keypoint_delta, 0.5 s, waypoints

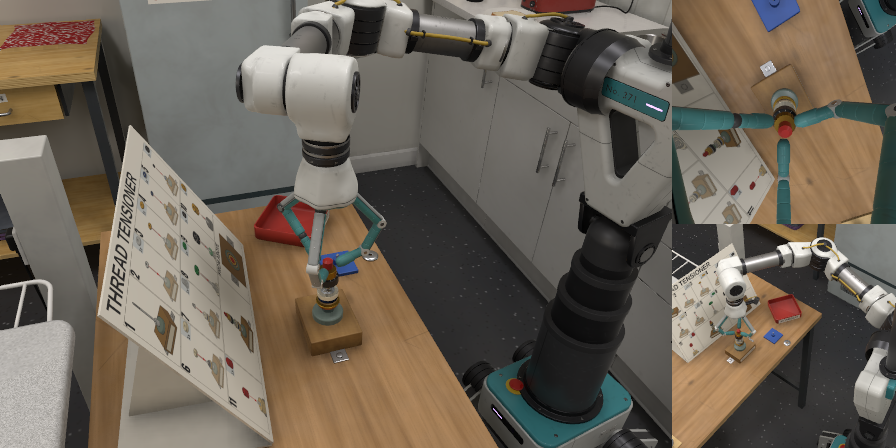R -9 536 611, 0 100 0, 75 0 -67, 27, tips 0 -19 167, 17 10 167, -17 10 167. Camera 640, 1 58 81, 100 -1 0

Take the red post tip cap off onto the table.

R500500499509500493491500509t500508500i494497500m506497500
